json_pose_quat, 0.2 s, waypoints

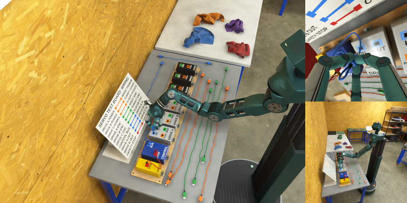R 665 -98 134, 17 32 -93, -94 -23 -25, 6, tips 0 -13 151, 5 3 148, -13 8 152. Base. Camera 558 840 1556, 7 -62 -78, -100 -5 -5
{"arm": {"position": [0.665, -0.098, 0.134], "rotation": [0.183, -0.784, 0.592, 0.029], "gripper": 0.006, "thumb": [0.000, -0.013, 0.151], "index": [0.005, 0.003, 0.148], "middle": [-0.013, 0.008, 0.152]}, "base": [0.000, 0.000, 0.000]}

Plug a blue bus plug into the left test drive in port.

{"arm": {"position": [0.666, -0.098, 0.164], "rotation": [0.221, -0.783, 0.581, 0.019], "gripper": 0.000, "thumb": [0.000, 0.004, 0.142], "index": [-0.008, -0.004, 0.139], "middle": [0.009, -0.005, 0.137]}}
